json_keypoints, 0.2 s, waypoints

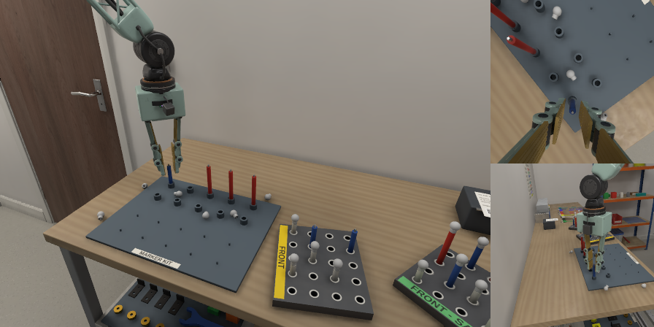R 695 145 87, 0 0 -100, -100 -4 0, 28. Base. Camera 639 -701 547, 30 82 -48, 94 -33 1
{"arm": {"points": [694.9, 145.1, 206.7, 718.9, 146.3, 86.7, 670.5, 144.2, 86.8]}, "base": [0.0, 0.0, 0.000]}

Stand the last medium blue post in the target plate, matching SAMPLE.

{"arm": {"points": [694.8, 145.5, 206.8, 704.8, 145.7, 86.7, 684.4, 144.9, 86.8]}, "base": [0.2, -0.2, 0.000]}
